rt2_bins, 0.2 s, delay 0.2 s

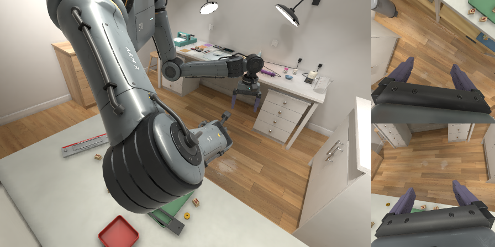R 375 -61 1069, 16 74 -66, 96 -27 -7, 94. L 520 125 1118, 8 -12 -99, -98 19 -10, 94. Base. Camera 255 -632 1580, -1 78 -63, 99 8 10

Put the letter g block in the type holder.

0 115 124 127 129 122 146 0 128 128 128 128 128 128 0 128 128 128
